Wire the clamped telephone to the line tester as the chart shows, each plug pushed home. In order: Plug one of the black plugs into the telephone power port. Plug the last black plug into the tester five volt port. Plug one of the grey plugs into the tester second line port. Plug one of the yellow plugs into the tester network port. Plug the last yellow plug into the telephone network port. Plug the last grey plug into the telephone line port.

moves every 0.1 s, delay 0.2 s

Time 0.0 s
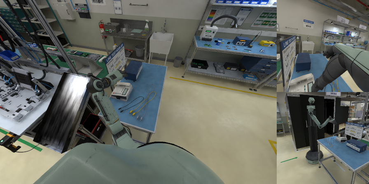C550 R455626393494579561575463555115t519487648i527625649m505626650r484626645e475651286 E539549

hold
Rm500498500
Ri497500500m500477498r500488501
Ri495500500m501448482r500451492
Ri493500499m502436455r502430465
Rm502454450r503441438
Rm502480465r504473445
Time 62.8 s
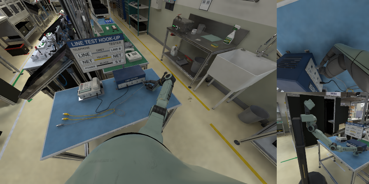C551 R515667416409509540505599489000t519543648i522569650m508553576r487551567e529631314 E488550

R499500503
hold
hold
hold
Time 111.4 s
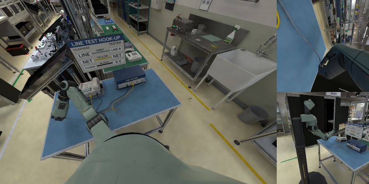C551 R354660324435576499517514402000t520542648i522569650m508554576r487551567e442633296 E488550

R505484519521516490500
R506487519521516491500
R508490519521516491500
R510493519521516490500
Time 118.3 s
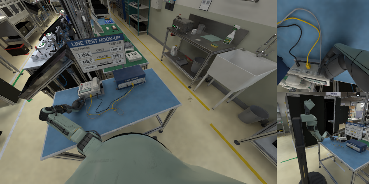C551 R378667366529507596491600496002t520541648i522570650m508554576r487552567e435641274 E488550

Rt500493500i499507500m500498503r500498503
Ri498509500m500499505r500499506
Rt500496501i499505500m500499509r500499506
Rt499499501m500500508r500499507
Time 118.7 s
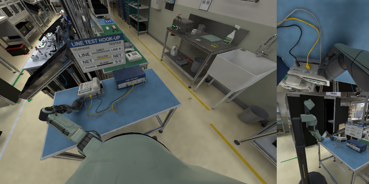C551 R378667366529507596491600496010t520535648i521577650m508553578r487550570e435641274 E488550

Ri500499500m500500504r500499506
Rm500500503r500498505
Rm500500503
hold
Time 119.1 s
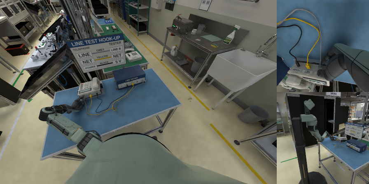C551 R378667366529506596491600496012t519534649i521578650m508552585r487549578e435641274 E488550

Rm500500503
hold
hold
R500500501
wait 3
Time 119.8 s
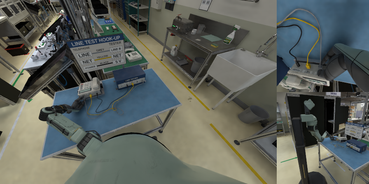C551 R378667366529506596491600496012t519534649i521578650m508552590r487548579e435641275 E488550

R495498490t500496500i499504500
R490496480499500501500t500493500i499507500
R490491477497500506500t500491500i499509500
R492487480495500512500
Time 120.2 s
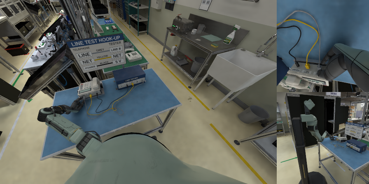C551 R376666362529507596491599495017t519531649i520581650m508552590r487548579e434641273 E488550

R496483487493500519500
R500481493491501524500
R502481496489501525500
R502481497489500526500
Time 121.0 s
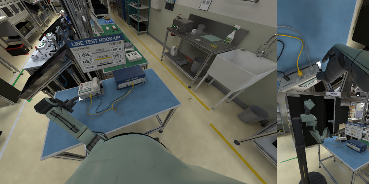C551 R373653353510546588433568471026t519525649i520588650m508552590r487548579e446649275 E488550

R504479496490500523500
R505477492492500519500
R511476476496500511500
R517476460
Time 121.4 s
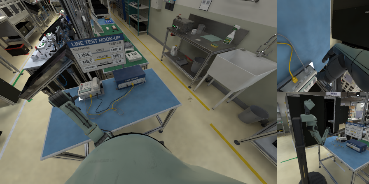C551 R374645350491559580414537464026t519525649i520588650m508552590r487548579e453652277 E488550

R519478451
R519481451500501500500
R517485459
R514488468
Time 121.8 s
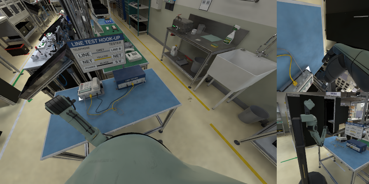C550 R382635331489559580413534463026t519525649i520588650m508552590r487548579e456656270 E488550

R510491477
R506494485
R503497492
R501499498
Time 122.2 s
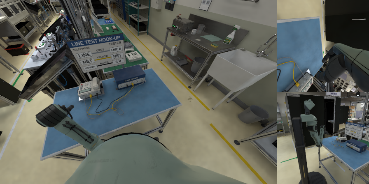C551 R387631319489559580413534464026t519525649i520588650m508552590r487548579e455657266 E488550

hold
hold
hold
hold
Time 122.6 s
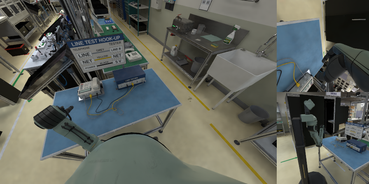C551 R387631319490559580413534464026t519525649i520588650m508552590r487548579e455656265 E488550

hold
hold
hold
hold
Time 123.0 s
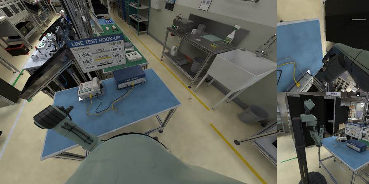C551 R387631319490559580413534464026t519525649i520588650m508552590r487548579e455656265 E488550

hold
hold
hold
hold
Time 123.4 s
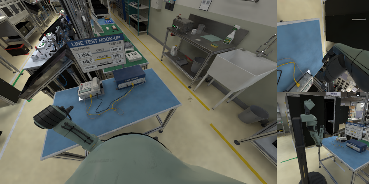C551 R387631319490559580413534464026t519525649i520588650m508552590r487548579e455656265 E488550

done
